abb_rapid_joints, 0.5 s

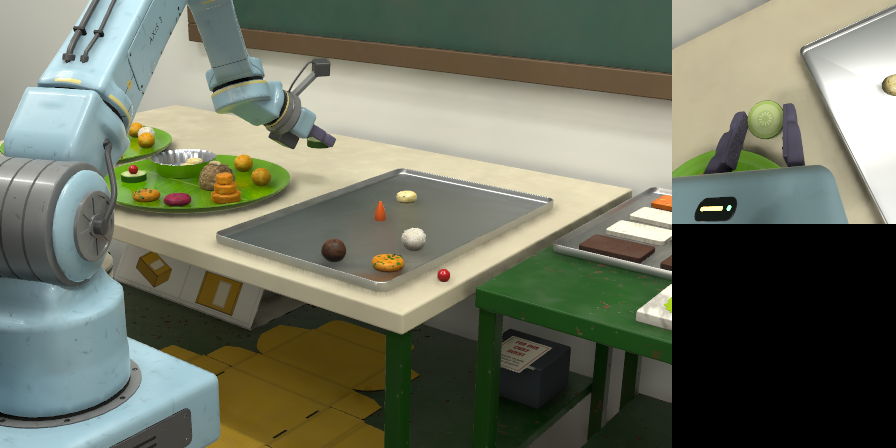R joints -23 47 5 92 -117 41 -61, 728 208 78, 82 -19 -54, -23 -97 0, 41. Torso joints 403. Camera -417 -755 435, 73 60 -32, 63 -77 0
MoveAbsJ [-22.7,47.4,4.5,91.7,-116.7,41.2,-60.8], vmax, fine, tool0;
g_MoveTo 41.1;
Set_torso [402.6];

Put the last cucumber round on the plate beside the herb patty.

MoveAbsJ [-34.0,43.9,6.7,99.7,-112.6,55.5,-59.9], vmax, fine, tool0;
g_MoveTo 40.7;
